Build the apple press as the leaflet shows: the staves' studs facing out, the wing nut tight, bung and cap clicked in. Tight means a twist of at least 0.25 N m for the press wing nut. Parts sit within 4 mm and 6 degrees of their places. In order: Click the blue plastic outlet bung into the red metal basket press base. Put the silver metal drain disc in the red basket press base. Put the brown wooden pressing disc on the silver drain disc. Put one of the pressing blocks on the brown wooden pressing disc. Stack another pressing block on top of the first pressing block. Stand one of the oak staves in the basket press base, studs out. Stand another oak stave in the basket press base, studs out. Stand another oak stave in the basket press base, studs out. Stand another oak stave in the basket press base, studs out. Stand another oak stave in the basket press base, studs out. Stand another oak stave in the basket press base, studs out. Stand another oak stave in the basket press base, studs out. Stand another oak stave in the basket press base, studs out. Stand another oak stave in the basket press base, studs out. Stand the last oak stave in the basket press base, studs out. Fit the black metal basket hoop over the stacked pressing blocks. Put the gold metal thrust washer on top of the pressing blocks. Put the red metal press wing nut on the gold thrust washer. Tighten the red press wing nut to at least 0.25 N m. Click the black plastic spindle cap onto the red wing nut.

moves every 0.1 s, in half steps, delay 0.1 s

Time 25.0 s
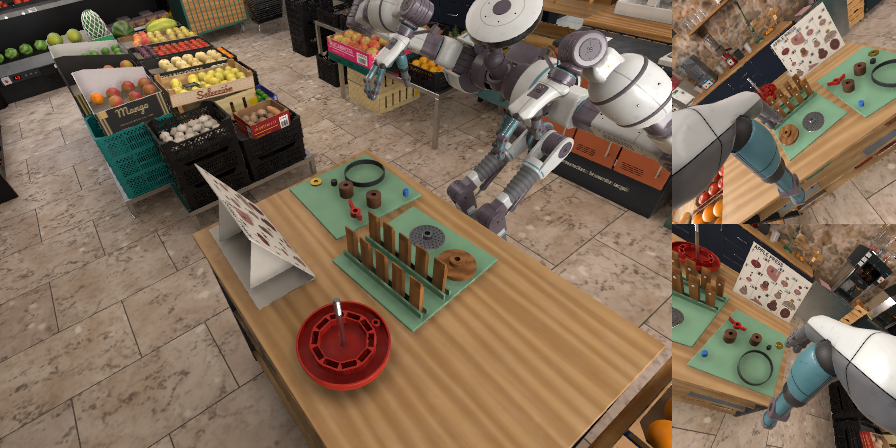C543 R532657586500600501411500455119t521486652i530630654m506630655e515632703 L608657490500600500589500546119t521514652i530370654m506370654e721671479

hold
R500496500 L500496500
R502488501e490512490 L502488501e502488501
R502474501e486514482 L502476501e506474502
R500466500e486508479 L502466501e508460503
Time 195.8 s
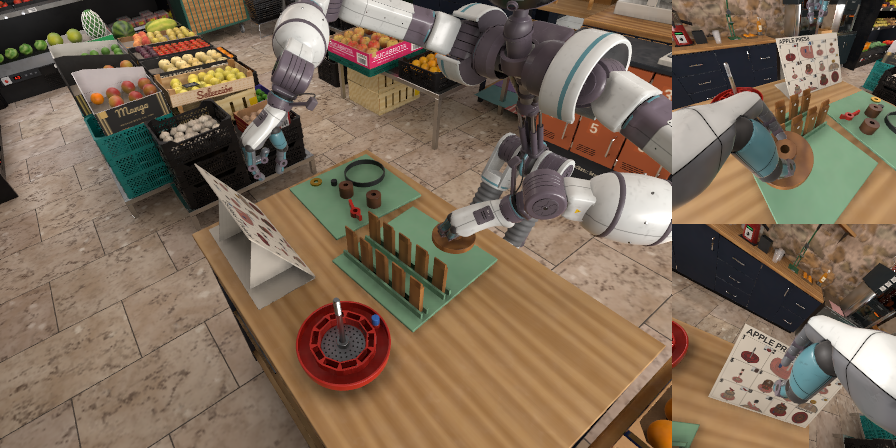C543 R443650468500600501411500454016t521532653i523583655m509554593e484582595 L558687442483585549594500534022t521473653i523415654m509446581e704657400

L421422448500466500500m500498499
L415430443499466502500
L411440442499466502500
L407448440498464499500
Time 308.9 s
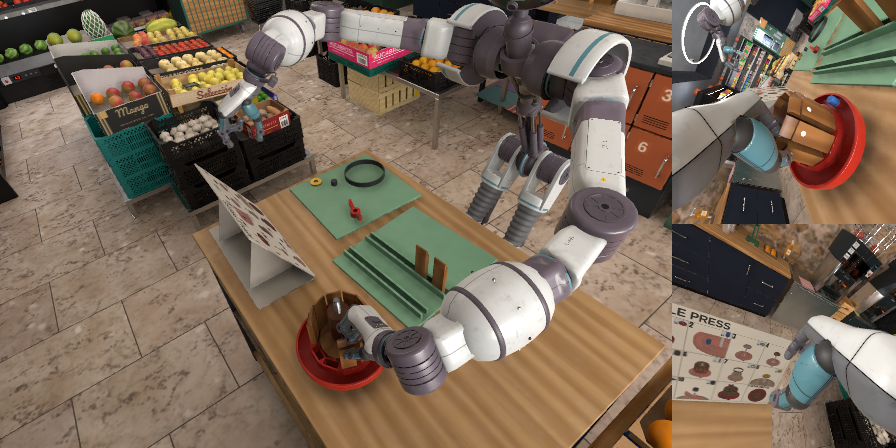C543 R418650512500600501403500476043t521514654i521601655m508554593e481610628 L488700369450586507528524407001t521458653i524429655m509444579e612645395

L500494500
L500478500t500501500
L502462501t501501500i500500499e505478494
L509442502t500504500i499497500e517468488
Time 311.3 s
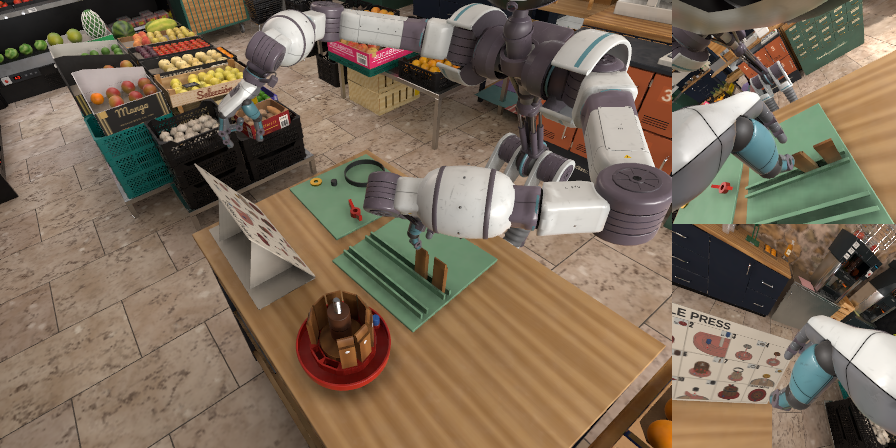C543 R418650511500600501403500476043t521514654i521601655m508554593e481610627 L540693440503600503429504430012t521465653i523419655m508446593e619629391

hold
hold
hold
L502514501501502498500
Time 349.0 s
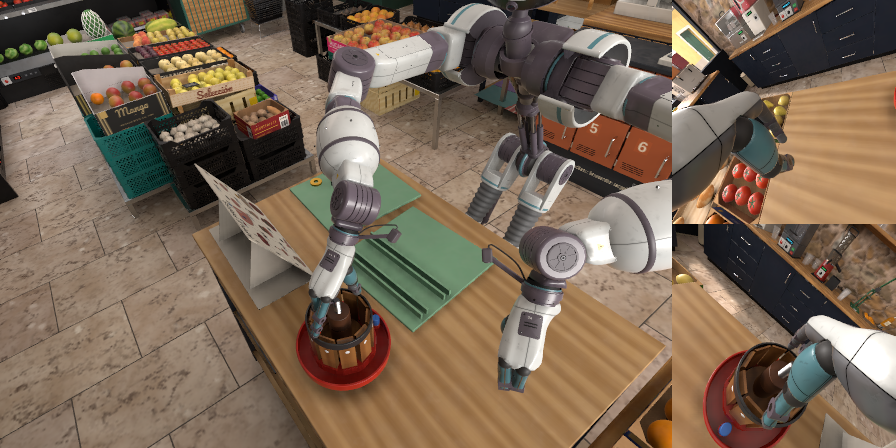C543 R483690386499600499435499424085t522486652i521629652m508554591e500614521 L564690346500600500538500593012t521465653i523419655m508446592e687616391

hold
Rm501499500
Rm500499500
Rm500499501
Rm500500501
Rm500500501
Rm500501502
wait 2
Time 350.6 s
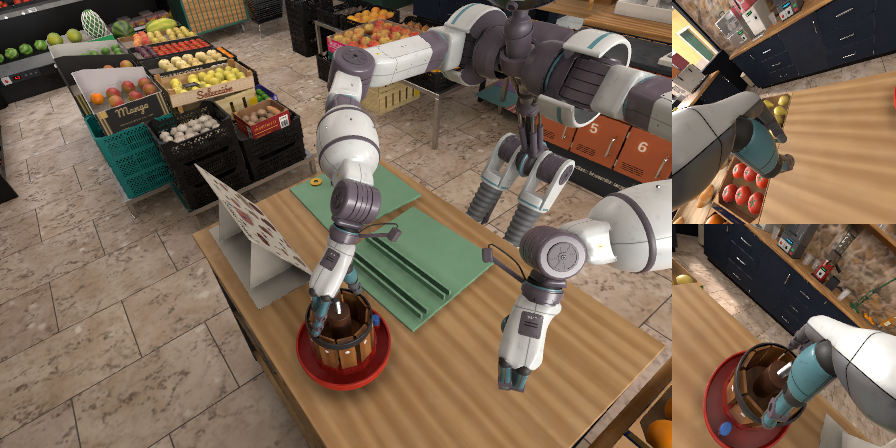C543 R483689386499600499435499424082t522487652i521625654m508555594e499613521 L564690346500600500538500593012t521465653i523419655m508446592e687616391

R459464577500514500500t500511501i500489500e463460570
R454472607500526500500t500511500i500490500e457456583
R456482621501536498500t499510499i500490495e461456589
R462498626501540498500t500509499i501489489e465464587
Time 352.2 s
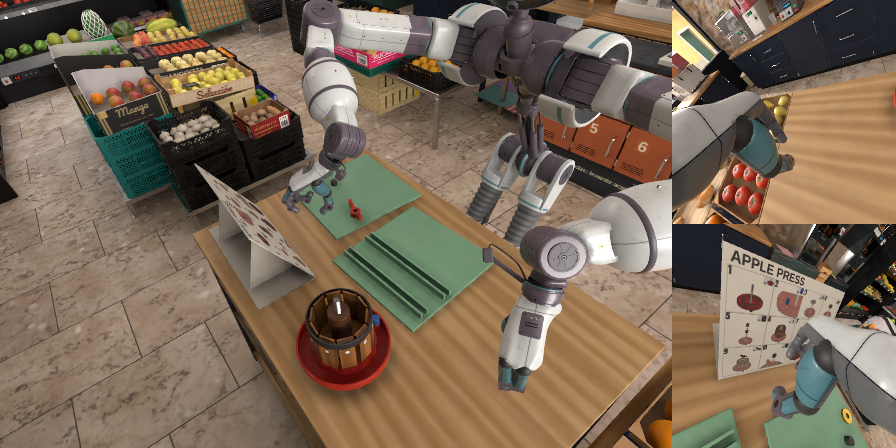C543 R463693478498600499401498517037t523519642i523598643m509554593e479599582 L564690346500600500538500593012t521465653i523419655m508446592e687616391

R496540624504544498500e495516568
R498542626504544498500e497520569
R498542626503546500500e498526570
R498544626501546498500e501526572
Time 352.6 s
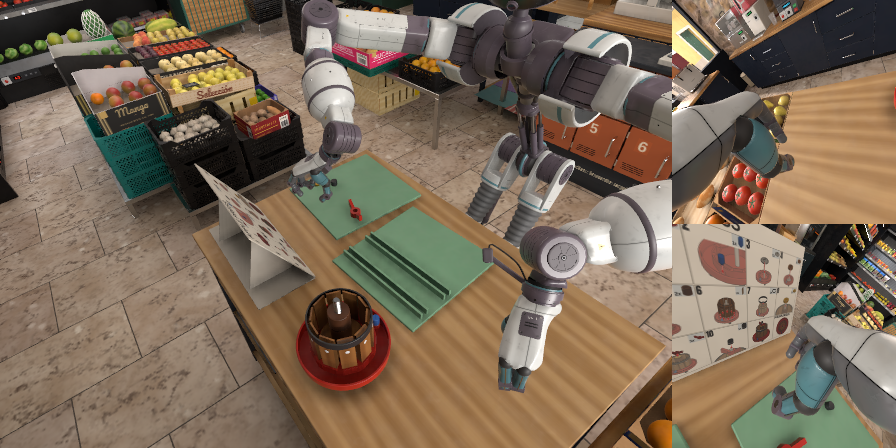C543 R462701504499600500412499547037t523519642i523598643m509554593e477603597 L564690346500600500538500593012t521465653i523419655m508446592e687616391

R498544626501546498500
R499544624503546500500
R499546624503546500500e510532574
R499548624502542497500e515528578
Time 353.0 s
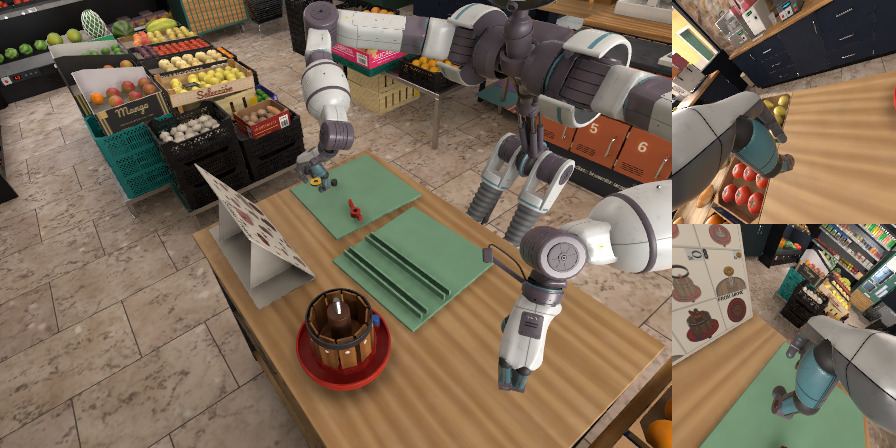C543 R461709529498600500431499572037t523519642i523598643m509554593e478609613 L564690346500600500538500593012t521465653i523419655m508446592e687616391

R497546623501536498500e520528587
R496546614503526500500e523530584
R496542599503516500500e523524574
R498538564e516524548
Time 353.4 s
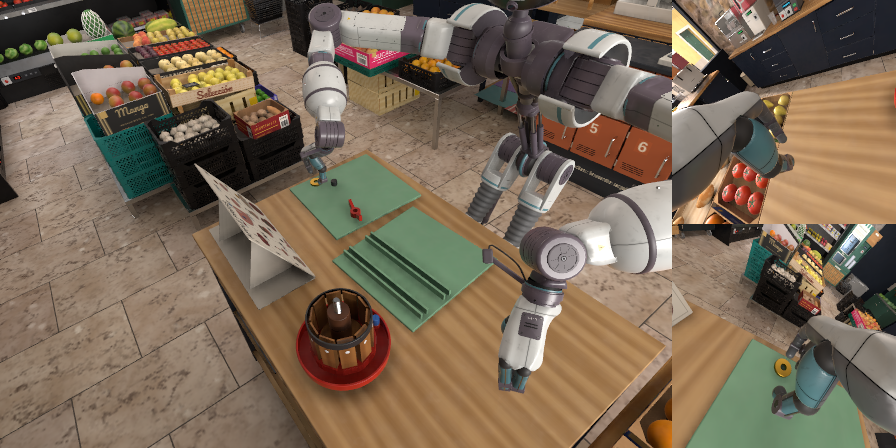C543 R460719554499600501451499587037t523519642i523598643m509554593e482616631 L564690346500600500538500593012t521465653i523419655m508446592e687616391

R501538528e505538522
R499520502e501528508
hold
hold
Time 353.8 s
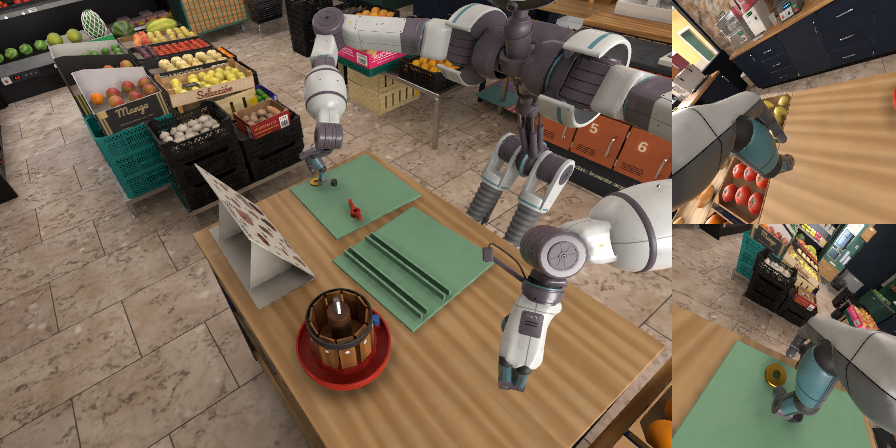C543 R460726563500600502454498589037t523519642i523598643m509554593e484621638 L564690346500600500538500593012t521465653i523419655m508446592e687616391

hold
hold
R500504500
R500508500
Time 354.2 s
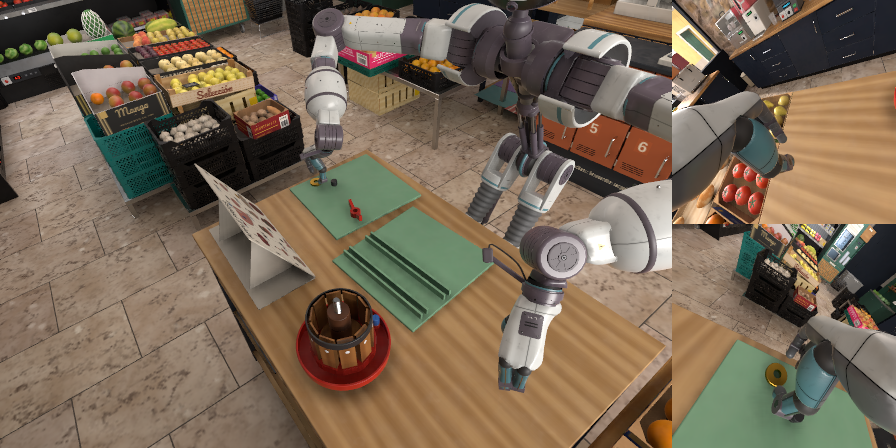C543 R460726563500600502454498589037t523519642i523598643m509554593e484622638 L564690346500600500538500593012t521465653i523419655m508446592e687616391

R500510500499502502500
R502510501
R500510503
R500510503
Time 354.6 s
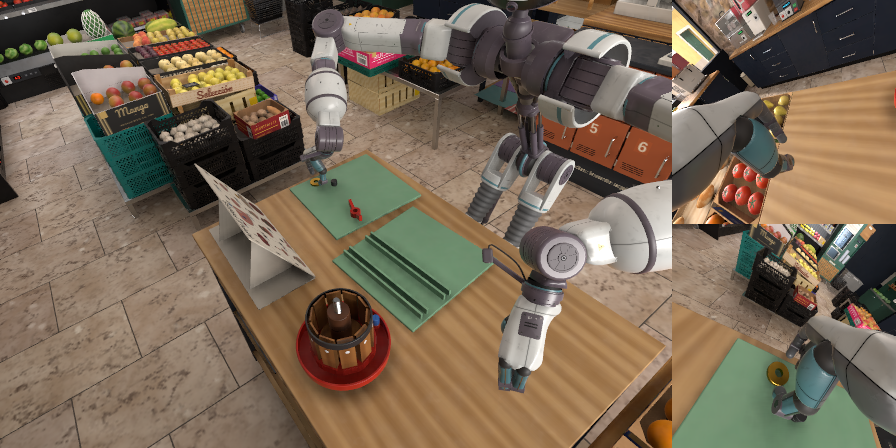C543 R460728563499600501455498589037t523519642i523598643m509554593e484623638 L564690346500600500538500593012t521465653i523419655m508446592e687616391

R500510500
R500510500
R500510500
R500510500
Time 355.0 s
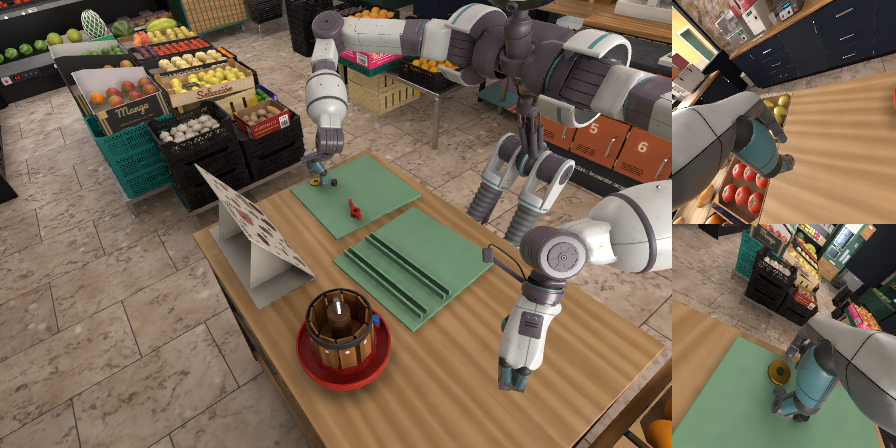C543 R460730563499600501455498589037t523519642i523598643m509554593e483624637 L564690346500600500538500593012t521465653i523419655m508446592e687616391

R500510500
R500500500
hold
hold
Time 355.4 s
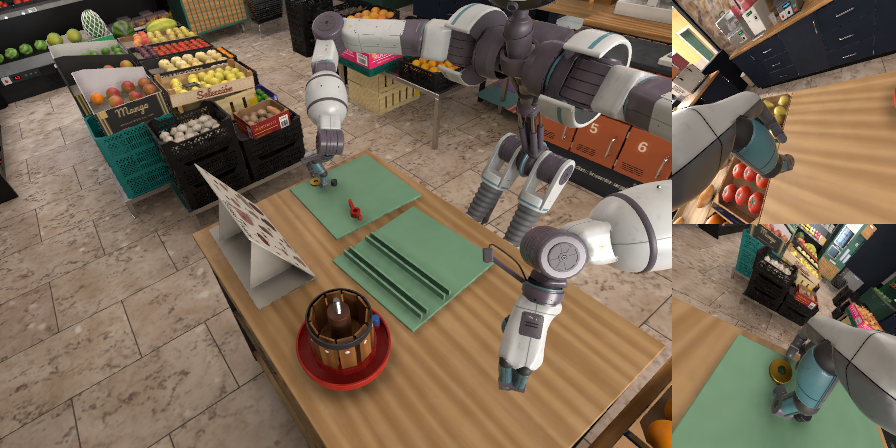C543 R460731563499600501455499589036t523519642i523598643m509554593e483624637 L564690346500600500538500593012t521465653i523419655m508446592e687616391

hold
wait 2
R499504502t501501499i500499499
R499508502t501504493i501495493
R499510502t502505492i502495493
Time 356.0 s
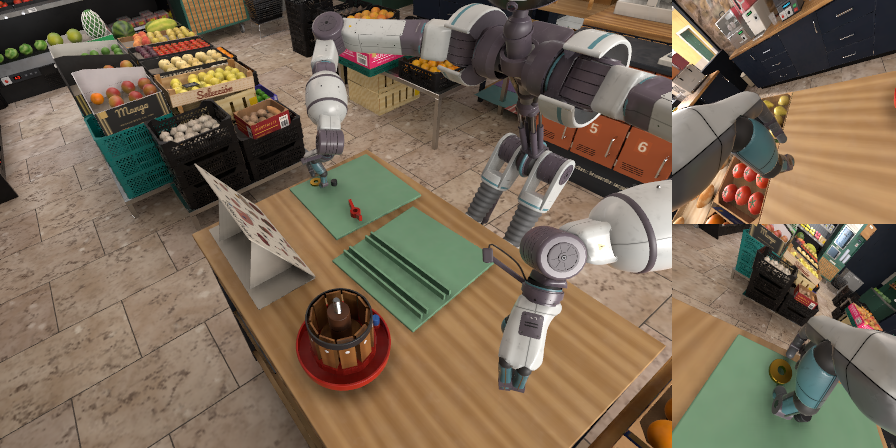C543 R460731563499600501455498589036t522519641i523597642m509554593e483624637 L564690346500600500538500593012t521465653i523419655m508446592e687616391

R500510500t501505493i501495494
R498508499t501504497i501496498
R500510500t500503499i500496499
R500510500t500503500i500495500
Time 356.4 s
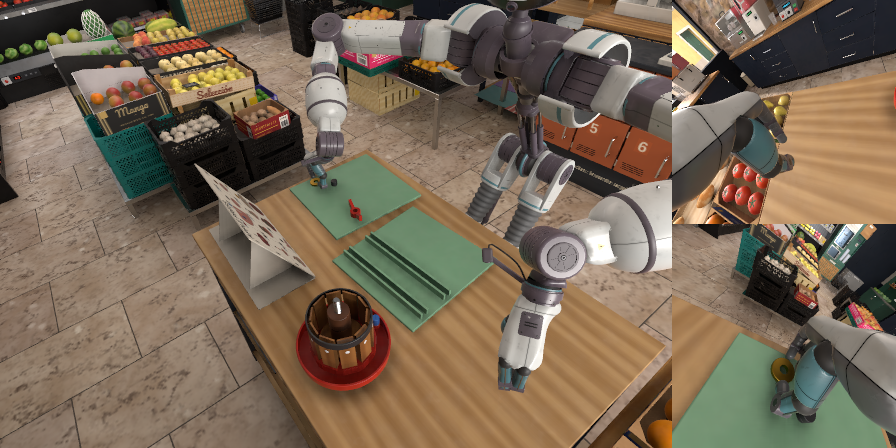C543 R460733563499600501455498589027t524525633i525590635m509554593e483625637 L564690346500600500538500593012t521465653i523419655m508446592e687616391

R503508500t500498501i501495500
R503508500
R501508498i501495500
Rt500506499i500496499m500500498
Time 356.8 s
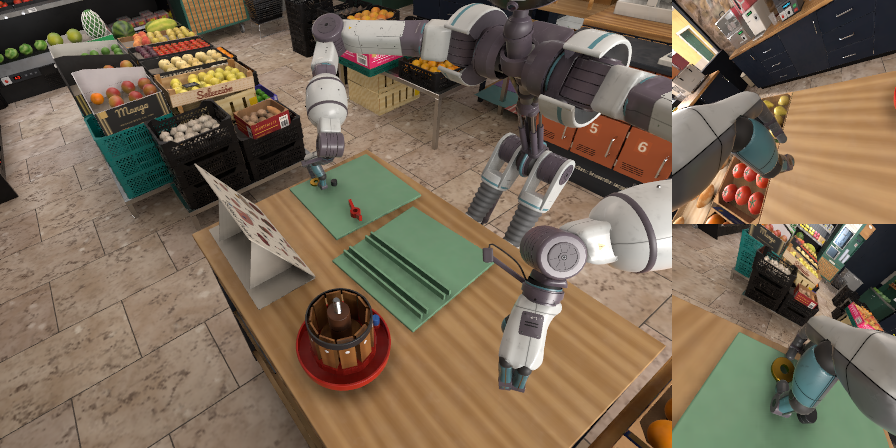C543 R460733563498600501455498589025t524525633i525587635m509554593e483626637 L564690346500600500538500593012t521465653i523419655m508446592e687616391

Rt501512497i501492497m500499496
Rt501516496i502488496
Rm500500496
Ri502487497m500500496
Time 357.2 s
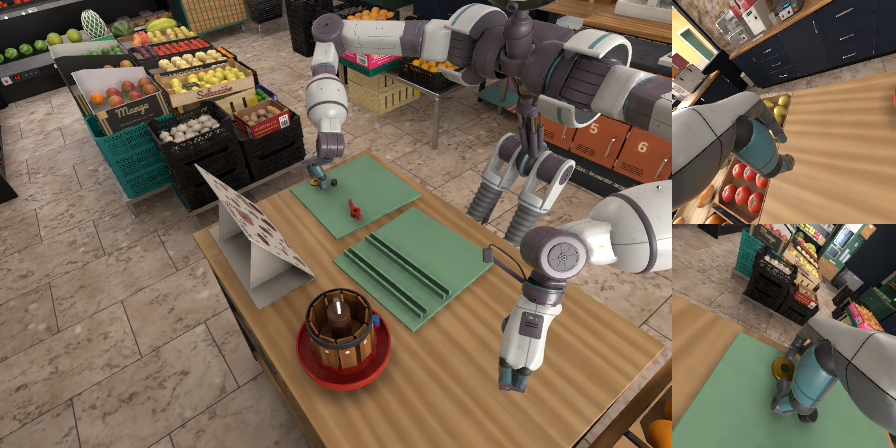C543 R460734563499600501455498589021t524528633i525587634m509553590e483626636 L564690346500600500538500593012t521465653i523419655m508446592e687616391

Ri502487496m500500496
R501504498m500500496
R502492494
R509476482m500500496
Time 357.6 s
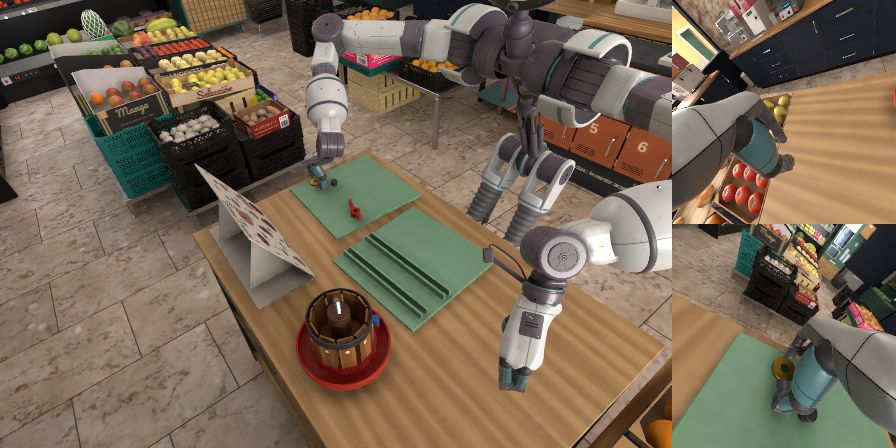C543 R460733563499600501455498589021t524529633i525587634m509554585e483626636 L564690346500600500538500593012t521465653i523419655m508446592e687616391

R522460449502496501500e486482463
R537452417502492501500m500500496e476476433
R540448394502486501500e473474415
R538446384501480498500m500501498e476474405
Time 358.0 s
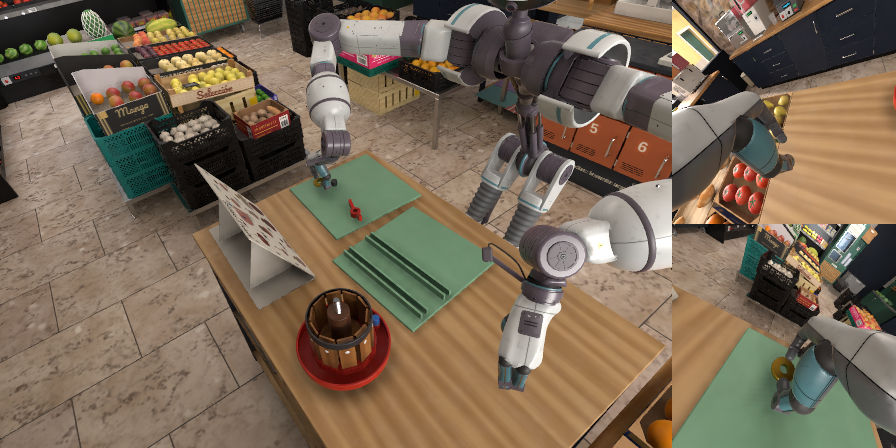C543 R466725551498600501451498587021t524528634i525586635m509554580e480623630 L564689346500600500538500593012t521465653i523419655m508446592e687616391

R533450384501474498500e480474400
R526448383500472500500m500502499e484472404
R524450386500474500500e489474405
R520448381500474500500e493472403
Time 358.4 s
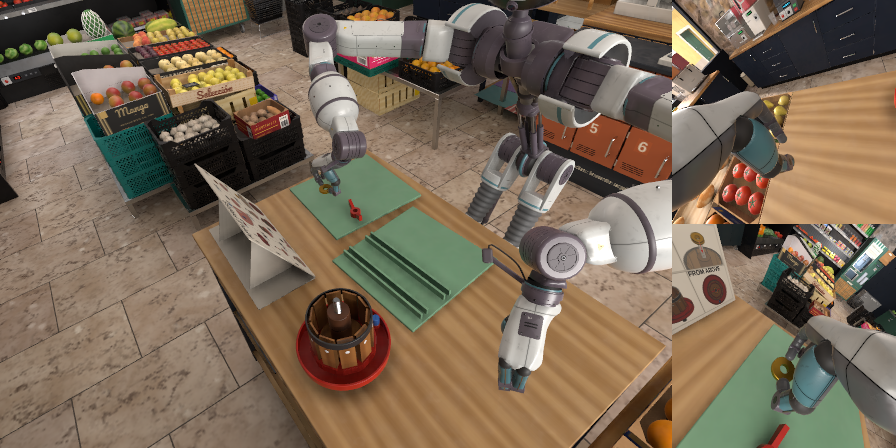C543 R472715527498600502437497577022t524528634i525586635m509555579e476617610 L564690346500600500538500593012t521465653i523419655m508446592e687616391

R518450380502472501500e497472401
R516450380502472501500e501472404
R513452380500474500500e506472408
R510452381500474500500e511472409
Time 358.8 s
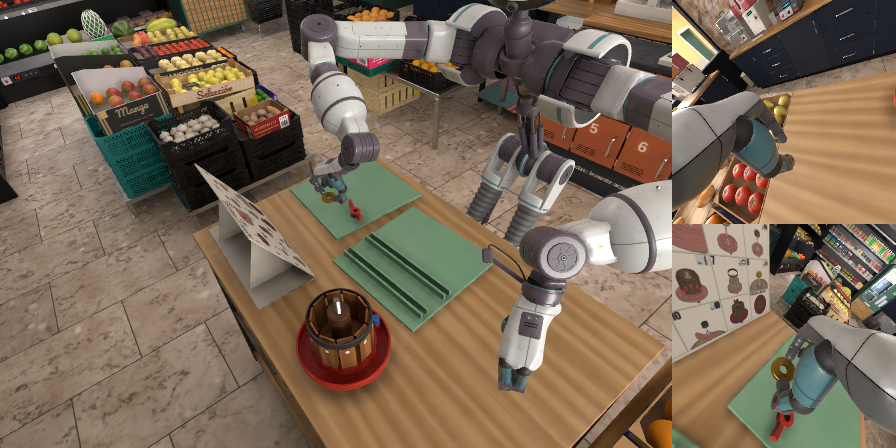C543 R476704502497600503423495564022t524528634i525586635m509556579e476611589 L564690346500600500538500593012t521465653i523419655m508446592e687616391

R507454381500472500500e514474412
R507454378499472502500e517476414
R505458377499474502500e520476416
R505456377499474502500e524480415
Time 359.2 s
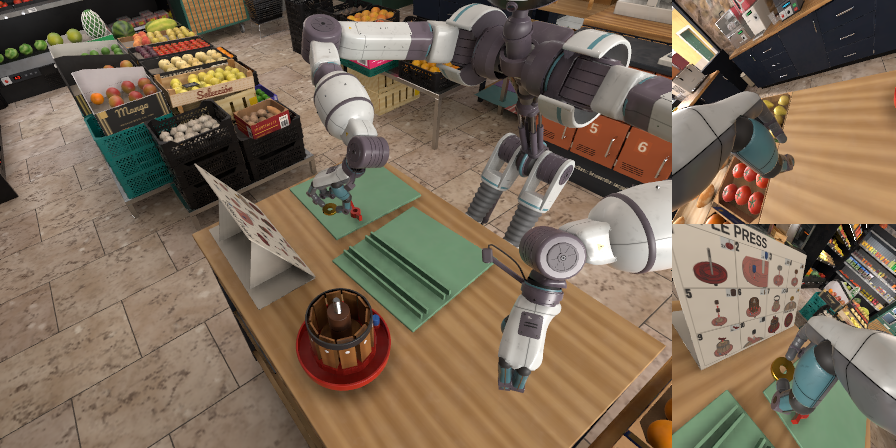C543 R478695477496600504412495548022t524528634i525586635m509556579e479606570 L564690346500600500538500593012t521465653i523419655m508446592e687616391

R503460377499472502500e526484419
R503462377498472503500e528486423
R501464376498472503500e532486421
R504466376498472503500e535490420
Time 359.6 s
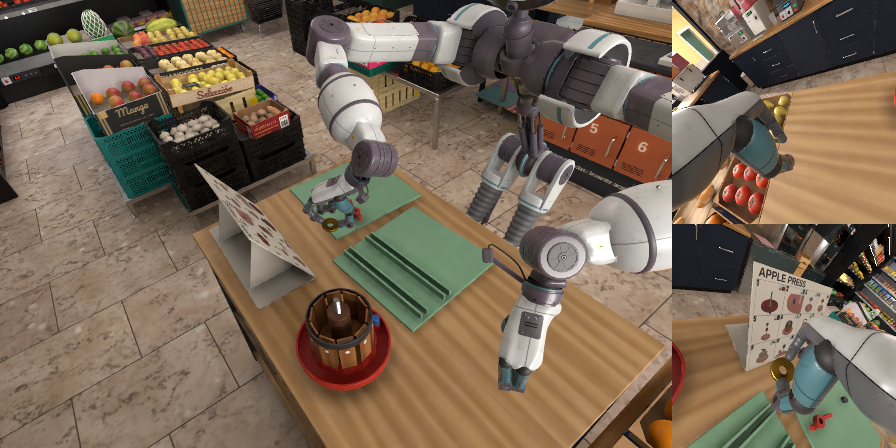C543 R479687451495600503405494530022t524528634i525586635m509556579e485602552 L564690346500600500538500593012t521465653i523419655m508446592e687616391

R502466374498474503500e538496420
R502468374498474503500e539500424
R502474374499472502500e542506424
R503476373498472503500e546510422
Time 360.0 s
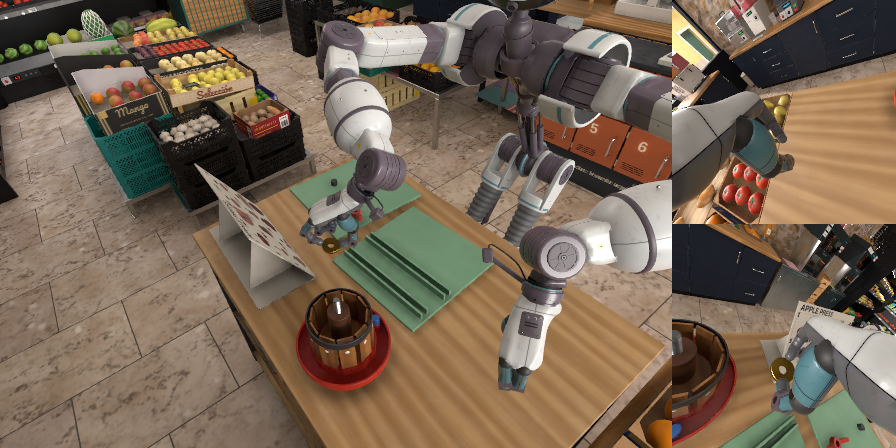C543 R481680425494600503401494511022t524528634i525586635m509556579e493601535 L564690346500600500538500593012t521465653i523419655m508446592e687616391

R506480373496476502500e553514417
R508484374496478502500e553536417
R509490385498484503500e552562421
R508498402498492503500e550578430
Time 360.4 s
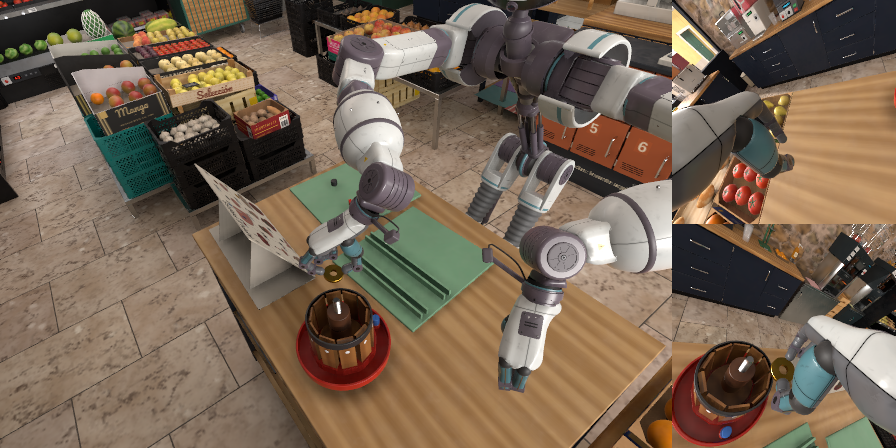C543 R483676399494600502400494494022t524528634i525586635m509556579e505605517 L564690346500600500538500593012t521465653i523419655m508446592e687616391

R504512440e533564455
R500522474e512544484
Re498522503
hold
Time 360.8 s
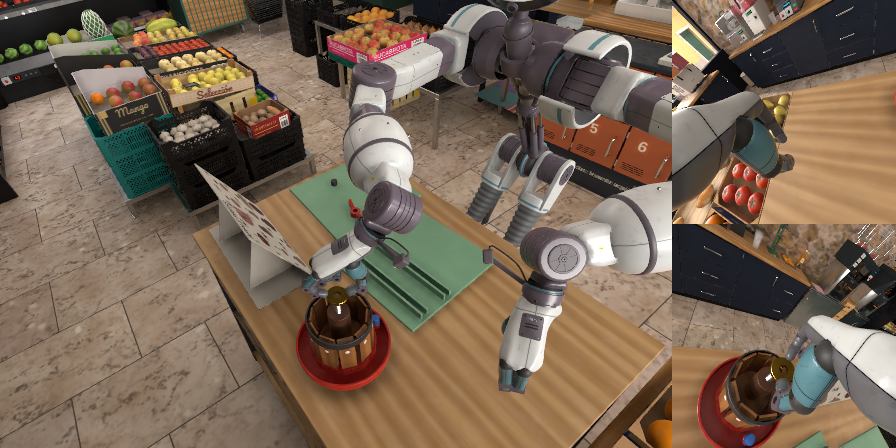C543 R484678388493600502401493492022t524528634i525586635m509556579e513618506 L564690345500600500538500593012t521465653i523419655m508446592e687617391

R498502503
R500504500499498502500
Rt502514495i502488496
hold
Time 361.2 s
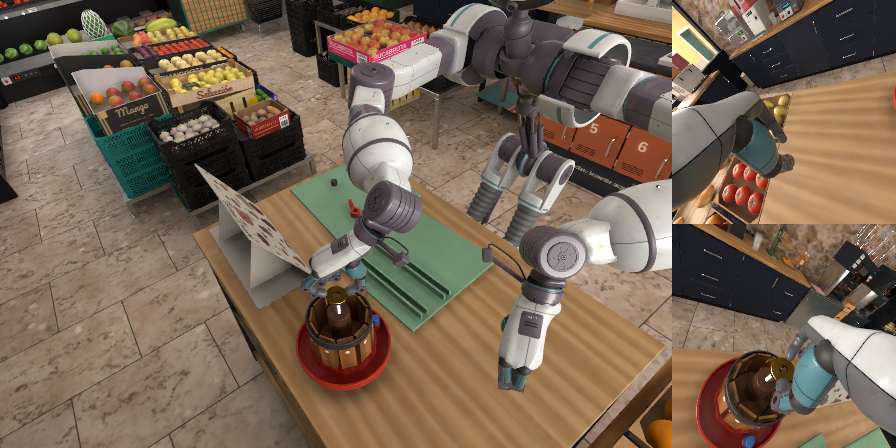C543 R484679388492600501401492492022t524528634i525586635m509556579e512619506 L564690346500600500538500593012t521465653i523419655m508446592e687616391

R500500500498500499500
R498502499498500493500
R498506496497500488500e498518496
R497508495499502489500
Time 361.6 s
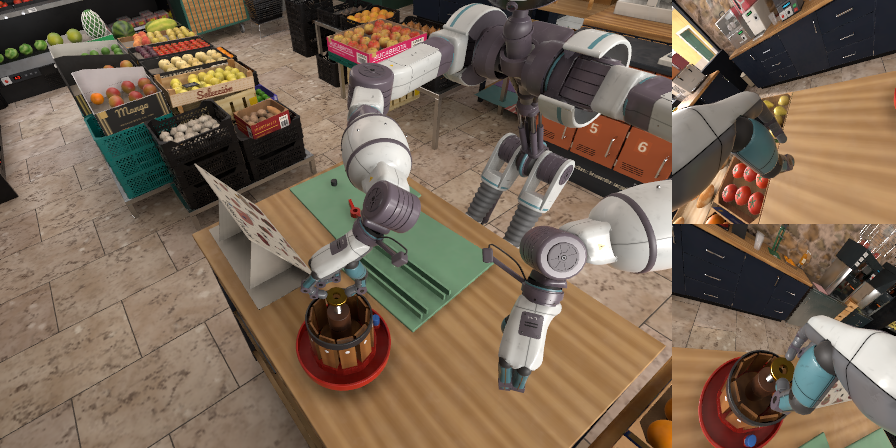C543 R484679388495600500400495491022t524528634i525586635m509556579e511619507 L564690346500600500538500593012t521465653i523419655m508446592e687616391

R498510499e500524497
R500506500500500500500
R502510501
R500506500
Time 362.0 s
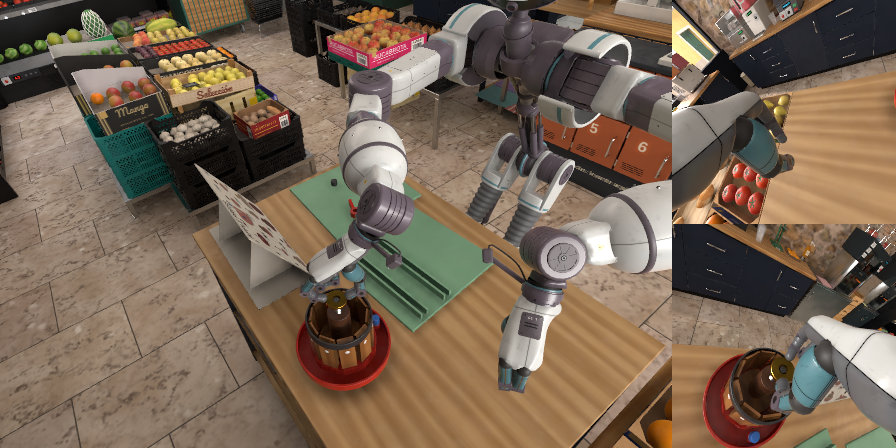C543 R484681387499600500400499492022t525528634i525586635m509556579e511624506 L564690346500600500538500593012t521465653i523419655m508446592e687616391

R500508500
hold
hold
R500500500
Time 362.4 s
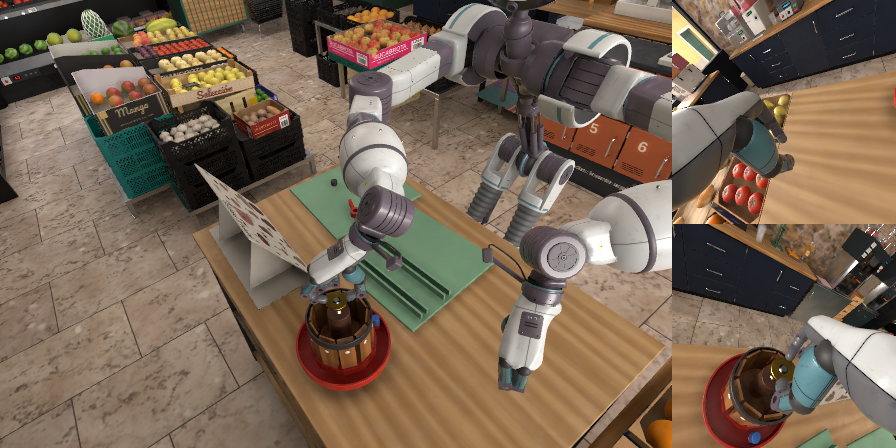C543 R484682387499600500400499492022t524528634i525586635m509556579e511625506 L564690346500600500538500593012t521465653i523419655m508446592e687616391

hold
R500502500
R500510500
R500522500
R500532500
R500534500
